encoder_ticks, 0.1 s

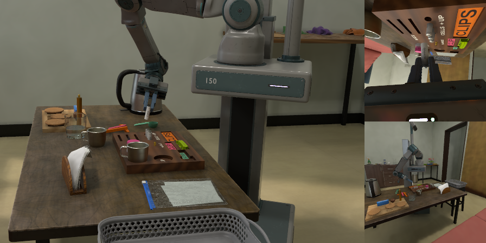R joints 92 80 -41 105 72 94 -29, -21 -327 127, 82 16 -55, -31 93 -20, 13. Torso joints 439. Base. Camera 1535 203 512, -94 -24 -26, -26 96 4
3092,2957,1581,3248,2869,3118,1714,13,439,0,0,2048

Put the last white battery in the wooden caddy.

3107,3000,1606,3211,2892,3096,1714,7,439,0,0,2048
